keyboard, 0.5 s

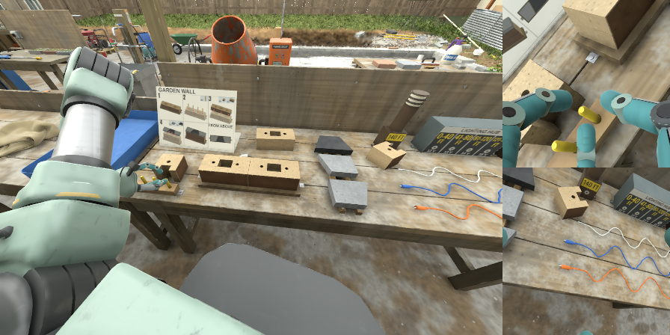R 562 182 219, 28 62 74, 94 0 -35, 142, tips 0 -82 147, 71 41 147, -71 41 147. L -335 455 405, 49 57 66, 80 0 -60, 30, tips 0 23 147, 20 -11 147, -20 -11 147. Base. Head 21 44. Camera 1368, 0 70 71, 100 0 0

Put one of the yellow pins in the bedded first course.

L> a7 f21 w15
